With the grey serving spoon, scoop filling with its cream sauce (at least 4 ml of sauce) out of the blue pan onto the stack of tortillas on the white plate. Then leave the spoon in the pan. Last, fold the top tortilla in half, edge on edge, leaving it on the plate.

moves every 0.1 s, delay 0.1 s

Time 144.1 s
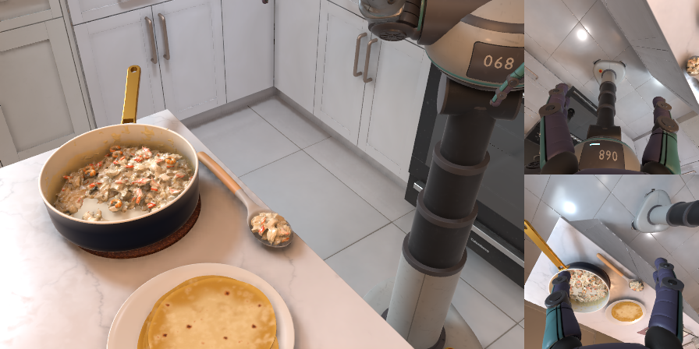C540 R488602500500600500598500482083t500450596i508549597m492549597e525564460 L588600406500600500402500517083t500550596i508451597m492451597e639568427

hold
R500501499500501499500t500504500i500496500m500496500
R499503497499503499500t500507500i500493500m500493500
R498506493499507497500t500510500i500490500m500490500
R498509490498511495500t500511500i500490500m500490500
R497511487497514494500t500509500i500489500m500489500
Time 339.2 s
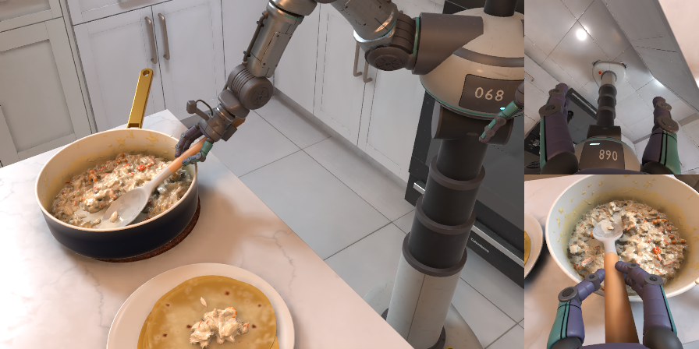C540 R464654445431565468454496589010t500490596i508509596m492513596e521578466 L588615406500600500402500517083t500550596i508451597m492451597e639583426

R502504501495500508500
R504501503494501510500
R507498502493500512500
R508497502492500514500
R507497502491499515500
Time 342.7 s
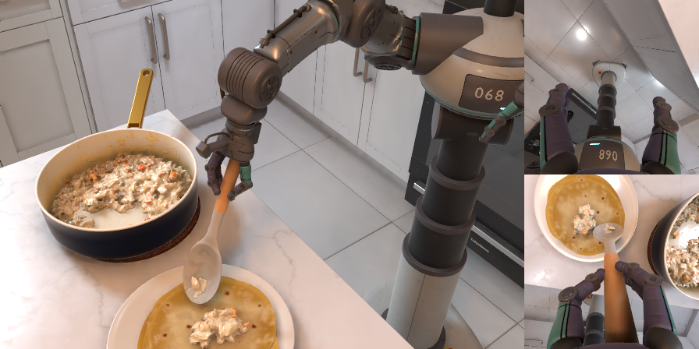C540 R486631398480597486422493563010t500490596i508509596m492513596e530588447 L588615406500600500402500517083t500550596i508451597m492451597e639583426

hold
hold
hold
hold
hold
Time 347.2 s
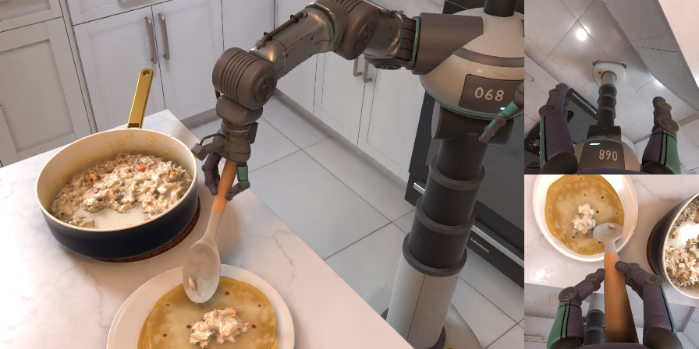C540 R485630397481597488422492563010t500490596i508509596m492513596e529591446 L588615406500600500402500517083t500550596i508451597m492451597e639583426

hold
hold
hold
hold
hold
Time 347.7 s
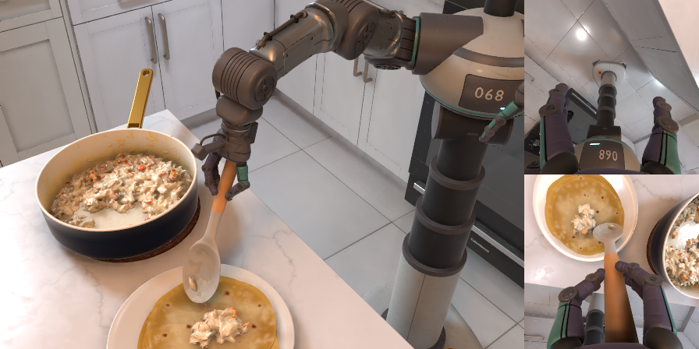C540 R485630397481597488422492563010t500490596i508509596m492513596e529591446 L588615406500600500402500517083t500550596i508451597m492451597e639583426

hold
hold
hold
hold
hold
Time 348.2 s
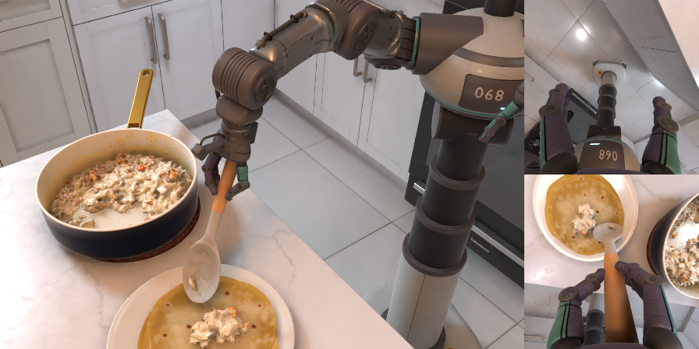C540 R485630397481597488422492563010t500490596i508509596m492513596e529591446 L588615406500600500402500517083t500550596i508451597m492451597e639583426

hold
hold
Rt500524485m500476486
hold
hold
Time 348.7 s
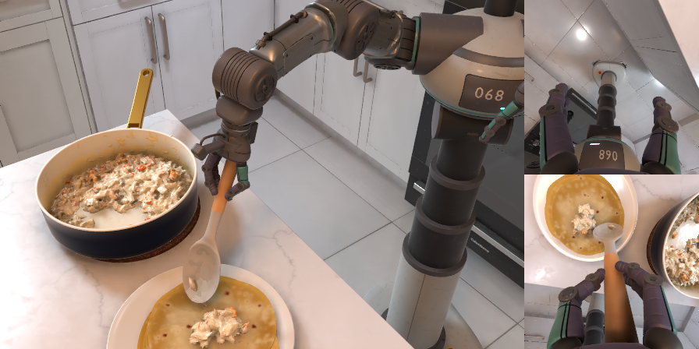C540 R485630397481597488422492563010t500490596i508509596m492513596e529591446 L588615406500600500402500517083t500550596i508451597m492451597e639583426

hold
hold
R502498502498500501500
R503497506496501503500
R505494512493502506500
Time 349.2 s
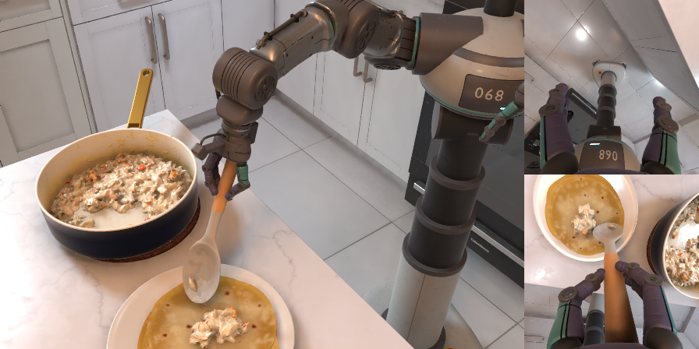C540 R485630397480597487422493563010t500490596i508509596m492513596e529589446 L588615406500600500402500517083t500550596i508451597m492451597e639583426

R507492516490503509500
R507490520488505510500
R505490522488506510500
R500492524490508510500
R495492525492511509500
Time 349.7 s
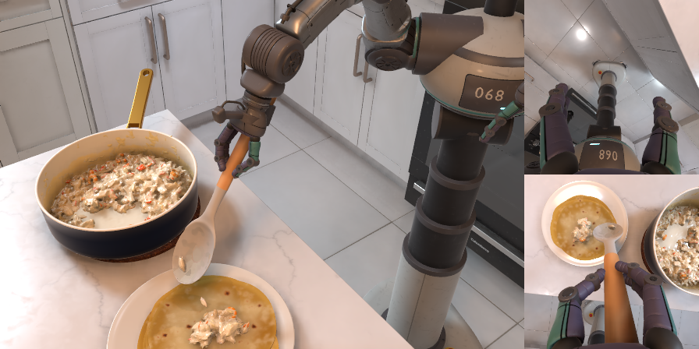C540 R488625406464589471428493569010t500490596i508509596m492513596e540572457 L588615406500600500402500517083t500550596i508451597m492451597e639583426

R491492526493513508500
R488493527494515507500
R485496531495515506500
R482498534497513505500
R480503538499511502500
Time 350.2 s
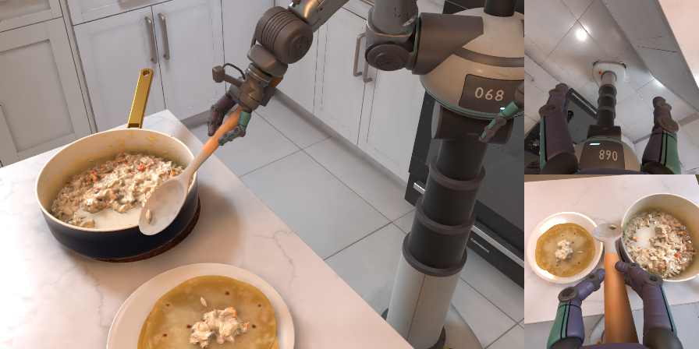C540 R482622421444578472449494586010t500490596i508509596m492513596e548567462 L588615406500600500402500517083t500550596i508451597m492451597e639583426

R479509540500510500500
R480518535501507497500
R482527527502504495500
R486531517503502495500
R492532509503501495500
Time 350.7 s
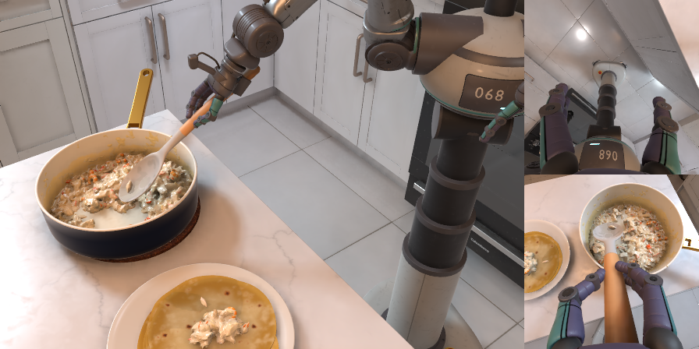C540 R471630440442579481463495593010t500490596i508509596m492513596e540567467 L588615406500600500402500517083t500550596i508451597m492451597e639583426

R496527504
R499521501
R500515500
R501509500
R501504500
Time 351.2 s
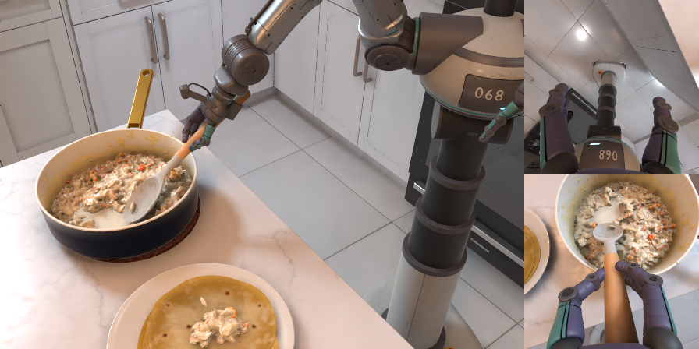C540 R469643442445582484463494593010t500490596i508509596m492513596e532572464 L588615406500600500402500517083t500550596i508451597m492451597e639583426

hold
hold
hold
hold
hold
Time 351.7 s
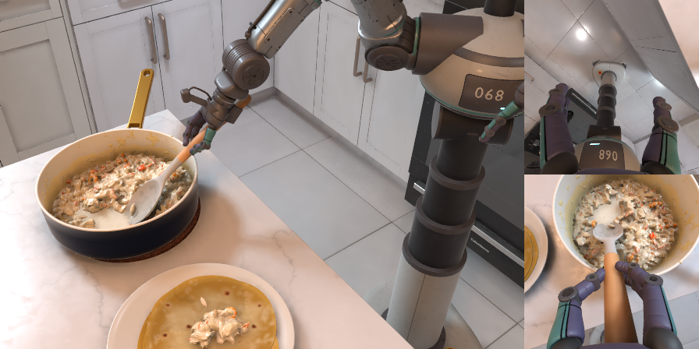C540 R469644442445582484463494593010t500490596i508509596m492513596e531572464 L588615406500600500402500517083t500550596i508451597m492451597e639583426

hold
hold
hold
hold
hold
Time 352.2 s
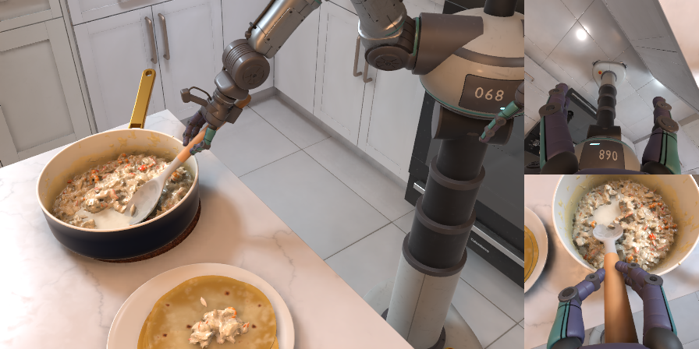C540 R469644442445582484463494593010t500490596i508509596m492513596e531572464 L588615406500600500402500517083t500550596i508451597m492451597e639583426

hold
hold
hold
hold
hold
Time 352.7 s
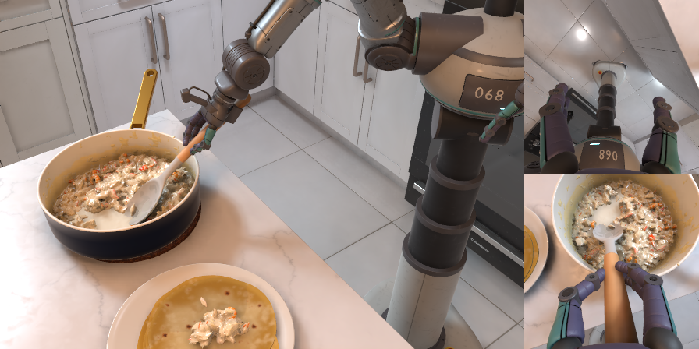C540 R469644442445582484463494593010t500490596i508509596m492513596e531572464 L588615406500600500402500517083t500550596i508451597m492451597e639583426

hold
hold
hold
hold
hold
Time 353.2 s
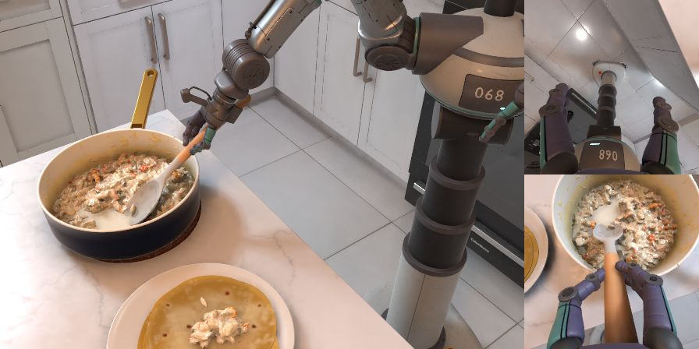C540 R469644442445582484463494593010t500490596i508509596m492513596e531572464 L588615406500600500402500517083t500550596i508451597m492451597e639583426

hold
hold
hold
hold
hold
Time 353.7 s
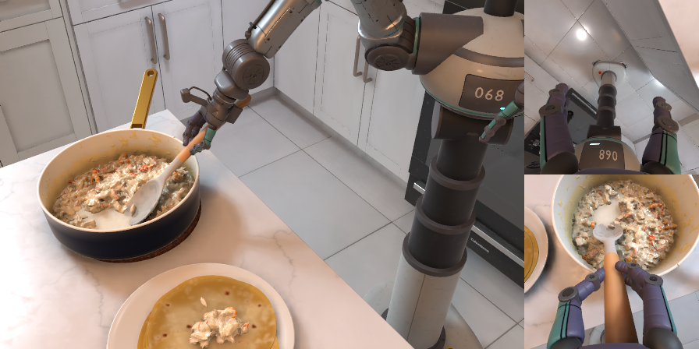C540 R469644442445582484463494593010t500490596i508509596m492513596e531572464 L588615406500600500402500517083t500550596i508451597m492451597e639583426

hold
Rt500525484
hold
hold
hold
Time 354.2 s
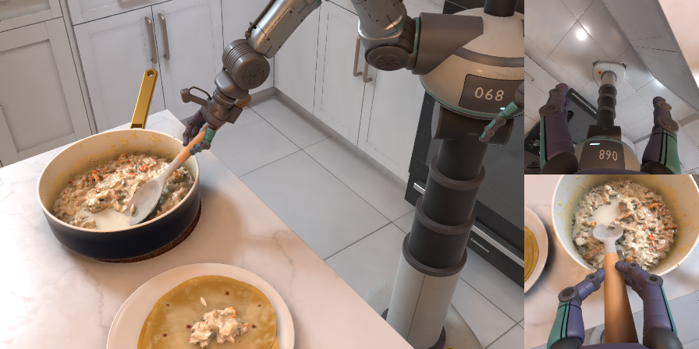C540 R469644442445582484463494593010t500490596i508509596m492513596e531572464 L588615406500600500402500517083t500550596i508451597m492451597e639583426

hold
hold
hold
hold
hold
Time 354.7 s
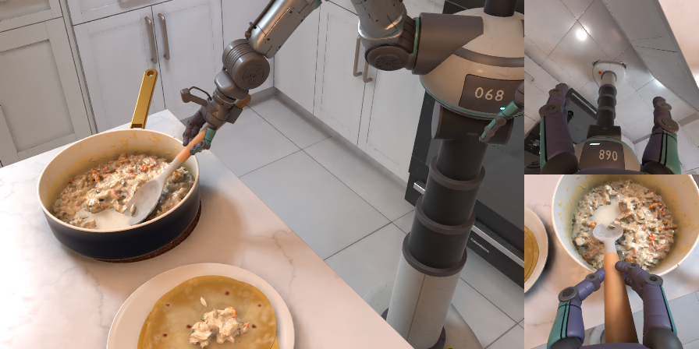C540 R469644442445582484463494593010t500490596i508509596m492513596e531572464 L588615406500600500402500517083t500550596i508451597m492451597e639583426

hold
hold
hold
hold
hold
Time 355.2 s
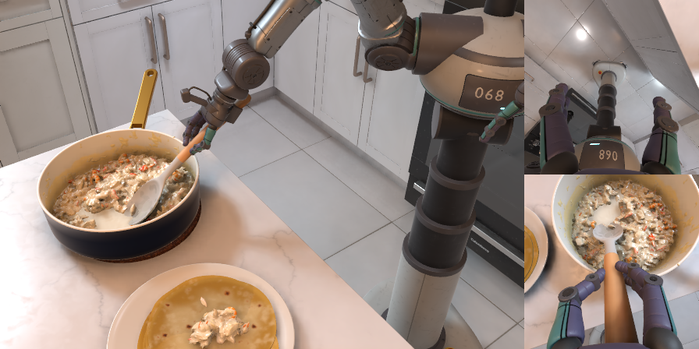C540 R469644442445582484463494593010t500490596i508509596m492513596e531572464 L588615406500600500402500517083t500550596i508451597m492451597e639583426

hold
hold
hold
hold
hold
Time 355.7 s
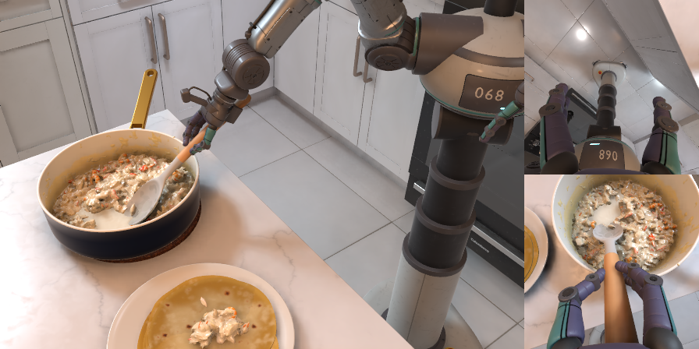C540 R469644442445582484463494593010t500490596i508509596m492513596e531572464 L588615406500600500402500517083t500550596i508451597m492451597e639583426

hold
hold
hold
hold
R503507502498500505500
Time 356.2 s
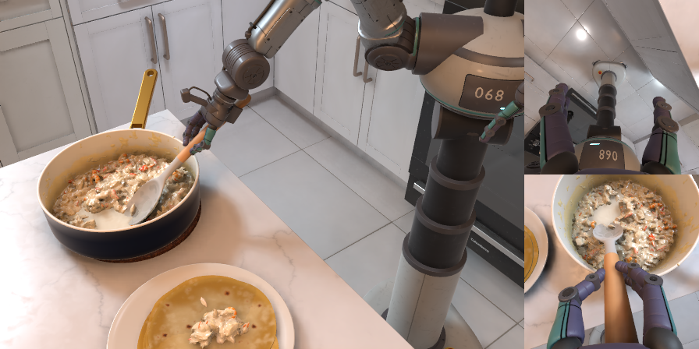C540 R469644442445582484463494593010t500490596i508509596m492513596e531572464 L588615406500600500402500517083t500550596i508451597m492451597e639583426

R505514503495500510500
R501517501495500512500
R496517498495500511500e491513487
R492515497495500510500
R491513496496500509500
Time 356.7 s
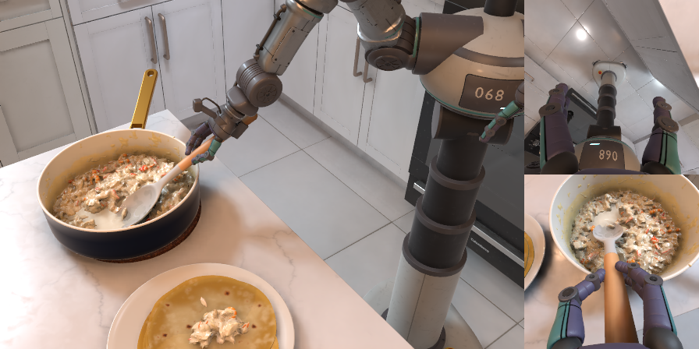C540 R469651442433571478464495593010t500490596i508509596m492513596e529575461 L588615406500600500402500517083t500550596i508451597m492451597e639583426

R492510496496500508500
R495507497497500507500
R499503500496500509500
R503499502495500512500
R506497504494499514500
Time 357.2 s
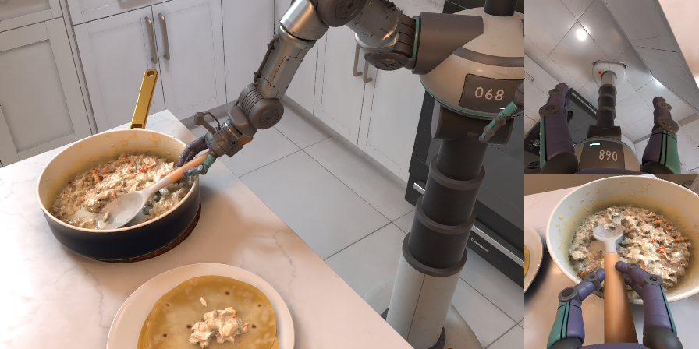C540 R465656441422557473465496594010t500490596i508509596m492513596e525582456 L588615406500600500402500517083t500550596i508451597m492451597e639583426

R506496506493498514500
R506496504493497514500
R506496501493497515500
R506495499493496515500
R506493498493494513500
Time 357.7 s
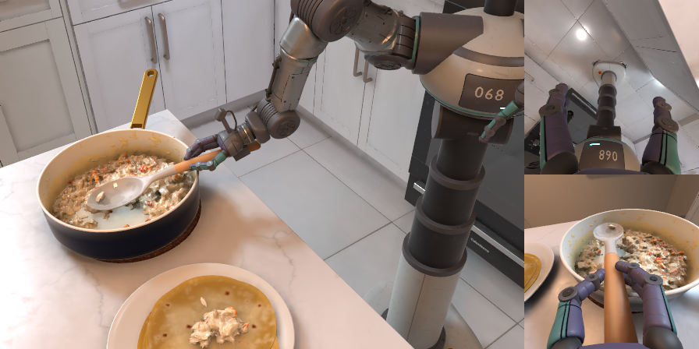C540 R468653442412531464462499593010t500490596i508509596m492513596e523587453 L588615406500600500402500517083t500550596i508451597m492451597e639583426

R506494497495494508500
R507495494498494503500
R512493490500492500500
R519491485501489499500e513491496
R526491480502487498500e519487494
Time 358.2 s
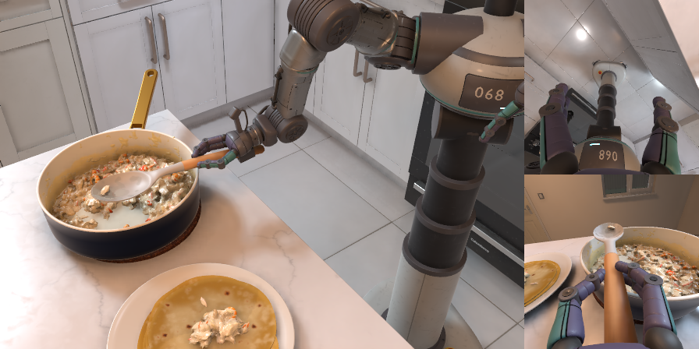C540 R473650439414517452451500587010t500490596i508509596m492513596e522589451 L588615406500600500402500517083t500550596i508451597m492451597e639583426

R531491476504487495500e524482497
R535491474507488493500e529478499
R537491474509489491500e533476502
R531491476510491490500e532476508
R522491479511493490500
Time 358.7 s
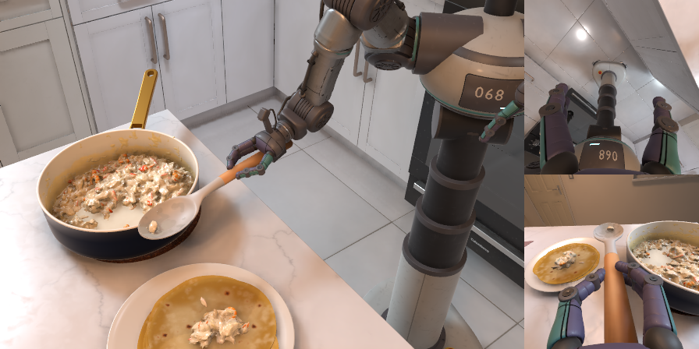C540 R490646426429531436433498574010t500490596i508509596m492513596e537579450 L588615406500600500402500517083t500550596i508451597m492451597e639583426

R512489482512495489500
R505488485513497489500
R501487487514498489500
R499487488514499489500m500476487
R498488488513499489500
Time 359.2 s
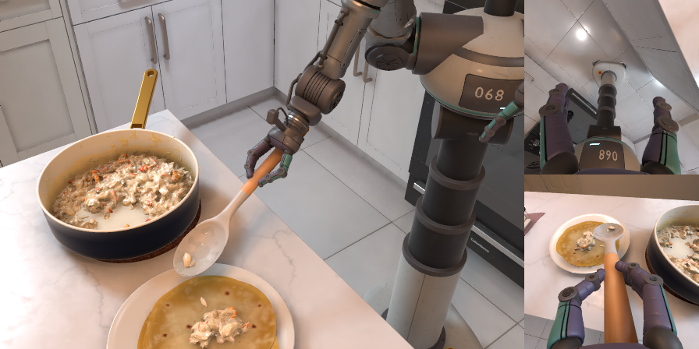C540 R497640416444558441426496567010t500490596i508509596m492513596e546569459 L588615406500600500402500517083t500550596i508451597m492451597e639583426

R496490487513499489500
R492491486514500490500
R490492485514500490500
R489492484513500490500
R488492484513500490500
